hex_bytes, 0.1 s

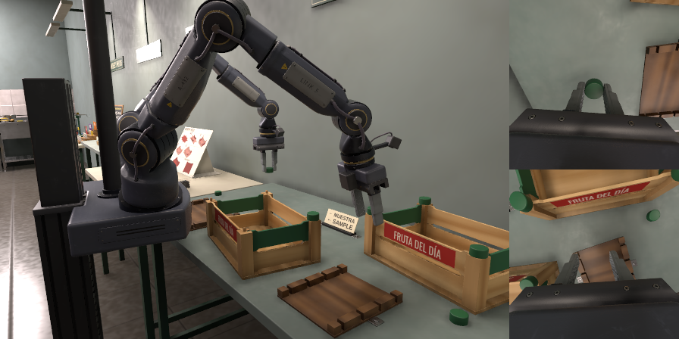R 245 264 762, 22 97 9, 33 1 -94, 52. L 48 270 1352, 0 100 0, -93 0 -36, 30. Base. Camera 433, -1 20 98, 100 3 0

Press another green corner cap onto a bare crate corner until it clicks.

83893B8E07FD87E82A8769428958007FE7F8826FF5800800800
